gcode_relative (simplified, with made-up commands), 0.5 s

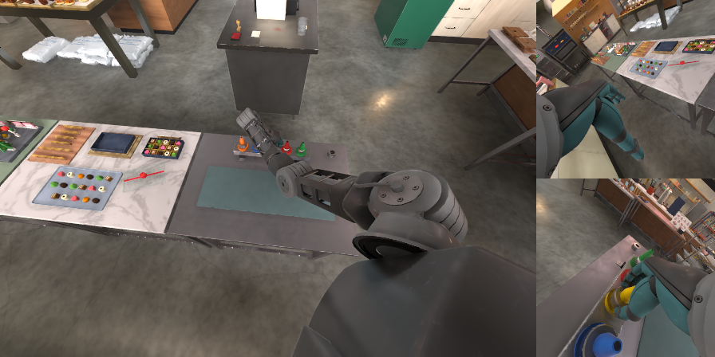R 473 -576 80, 0 -1 -100, -86 -52 1, 38, tips 16 19 124, 24 72 125, 6 72 126, -11 43 56. L 553 292 438, 0 0 -100, -100 0 0, 96, tips 15 12 123, 21 -106 124, 4 -106 125, -13 -107 122. Base. Head -60 62. Camera 193 -56 819, 24 -41 -88, -86 -50 0

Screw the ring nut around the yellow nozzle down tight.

T1 G91 G1 X0.7 Y-0.4 Z-0.4 A0.1 B-0.1 C16.5 S48.4
T1 M100 (thumb) -1.7 -33.6 7.5
T1 M100 (index) 2.3 19.6 3.3
T1 M100 (middle) 0.7 20.3 5.5
T1 M100 (ring) 0.0 -1.0 2.1
